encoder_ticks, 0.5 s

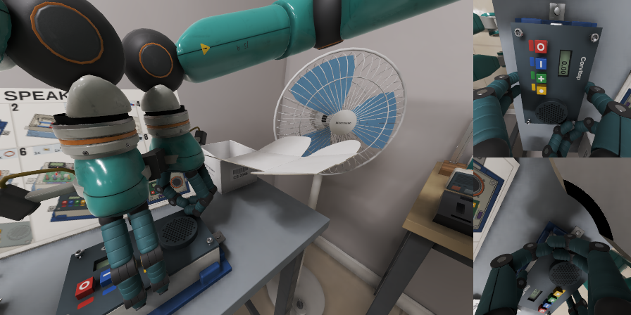R joints 87 58 -87 113 -95 77 48, 403 -178 55, -1 -8 -100, -90 -43 4, 0, tips 0 -8 130, 12 1 129, -12 8 131. L joints 96 19 -86 91 -91 76 81, 370 -88 56, -1 -2 -100, 98 -18 -1, 97, tips 0 59 145, 12 -55 146, -12 -56 146. Torso joints 482. Base. Head -46 22. Camera 172 -67 255, 64 -67 -37, -72 -69 0
3040,2713,1055,3330,967,2927,2593,0,0,-8,130,12,1,129,-12,8,131,3145,2265,1069,3084,1008,2911,2971,97,0,59,145,12,-55,146,-12,-56,146,482,0,0,2048,1524,2298

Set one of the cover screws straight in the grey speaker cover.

3060,2714,1047,3333,979,2920,2592,0,0,-4,127,12,2,129,-12,2,129,3136,2257,1060,3075,999,2901,2968,82,0,13,139,12,-19,144,-12,-21,144,481,0,0,2048,1524,2298
